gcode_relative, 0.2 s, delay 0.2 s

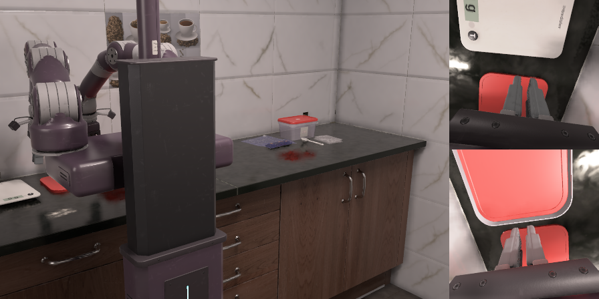R 606 -91 955, 12 -9 -99, -99 -1 -12, 13. L 607 105 955, 12 10 -99, 99 0 12, 13. Base. Camera -1085 540 1411, 78 -57 -25, -59 -81 0

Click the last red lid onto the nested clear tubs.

T1 G91 G1 X-0.4 Y1.2 Z-18.9 A0.1 B0.8 C0.0 S13.0
T2 G91 G1 X-0.7 Y-0.3 Z-19.0 A-0.2 B0.5 C0.0 S13.0
